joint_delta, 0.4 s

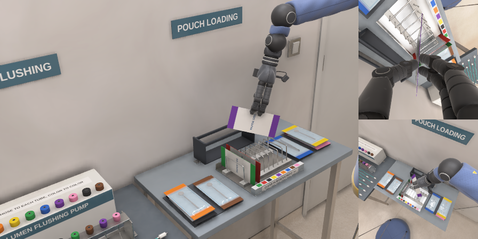R joints 98 64 -104 127 -63 2 31, 616 -252 248, 10 33 -94, -54 81 22, 0, tips 0 -10 176, 15 10 178, -15 10 178. Torso joints 860. Base. Camera 21 936 859, 57 -69 -44, -79 -61 -6

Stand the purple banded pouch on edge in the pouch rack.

R515387480499405476907500t500505498i500496499m500496498 T499 B500500500
